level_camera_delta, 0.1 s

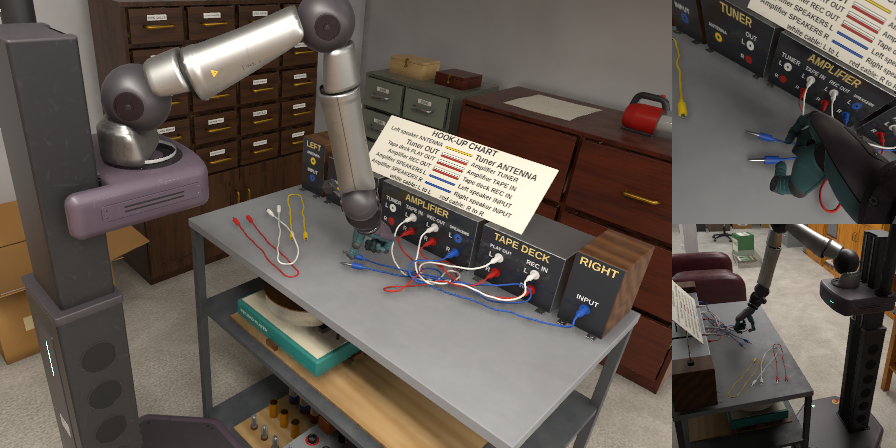R 102 653 1113, -19 97 17, 67 0 74, 18, tips 17 23 106, 17 68 108, 7 43 74, -10 40 66, -21 39 60. Base. Camera 697, 3 46 89, 100 -6 0

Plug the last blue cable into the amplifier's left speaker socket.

R497518505500494500495t501503499i501495499m500500499r500500500l500500499 B500500500
